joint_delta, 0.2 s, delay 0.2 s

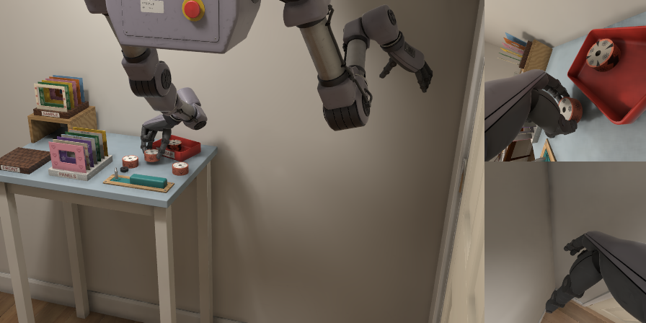R joints 13 19 106 -10 -91 91, 535 -443 341, 46 15 -88, 13 -99 -10, 96, tips 15 -12 123, 26 105 124, 5 106 125, -16 106 122, -40 102 103. L joints 23 -6 35 -52 -70 81, 474 325 35, -33 18 -93, -47 -88 0, 45, tips 14 -17 124, 23 -76 126, 5 -77 125, -11 -40 60, -27 -38 55. Torso joints 781. Base. Camera -1211 -495 816, 88 27 -40, 29 -96 1

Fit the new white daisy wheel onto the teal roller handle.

L343500799514462335485t502479495i499511498m500511497r500499497l500499498 B500500500
